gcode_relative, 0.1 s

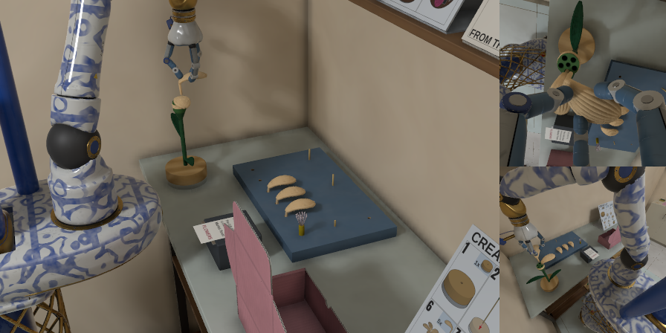R 396 326 327, -3 0 -100, 95 -32 -3, 31, tips 0 -21 145, 22 10 145, -23 10 146. Base. Camera 23 -1288 958, 27 83 -49, 94 -34 -4

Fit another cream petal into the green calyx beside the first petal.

G91 G1 X0.0 Y0.2 Z-0.6 A0.0 B0.0 C0.0 S16.0
